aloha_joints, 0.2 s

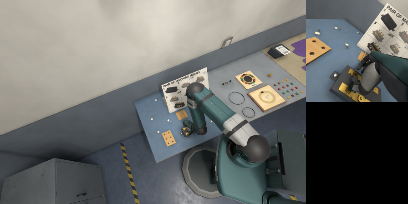R joints 40 83 123 -62 14, 329 -199 35, 10 11 -99, 62 -79 -3, 12, tips 18 28 107, 18 66 108, 6 44 74. Torso joints 969. Base. Camera 337 203 1205, 25 -43 -87, -95 -29 -13
[0.705, 1.450, 2.147, -1.089, 0.252, 0.12, 0.018, 0.028, 0.107, 0.018, 0.066, 0.108, 0.006, 0.044, 0.074, 0.969, 0.000, 0.000, 0.000]

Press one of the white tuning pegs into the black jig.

[0.702, 1.388, 2.198, -1.078, 0.255, 0.18, 0.017, 0.022, 0.107, 0.017, 0.072, 0.108, 0.006, 0.044, 0.074, 0.969, 0.000, 0.000, 0.001]
